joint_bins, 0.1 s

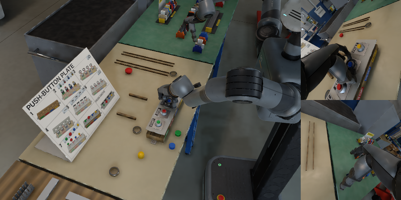R joints 75 120 -71 122 -105 77 -100, 441 -429 153, 0 0 -100, 58 -82 0, 96, tips 17 -13 122, 29 106 123, 6 107 125, -18 107 121. L joints 127 58 -140 126 43 -9 77, 506 34 66, 0 0 -100, -64 76 0, 19, tips 17 -22 107, 26 -71 108, 6 -44 65, -13 -41 58. Torso joints 616. Base. Camera 455 949 991, 10 -70 -71, -99 -14 0

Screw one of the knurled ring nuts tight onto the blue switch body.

128 128 128 128 128 128 128 255 128 128 128 128 128 128 128 128 128 128 128 128 130 121 119 116 108 155 131 12 128 128 128 128 128 128 128 128 128 128 128 128 128 128 128 128
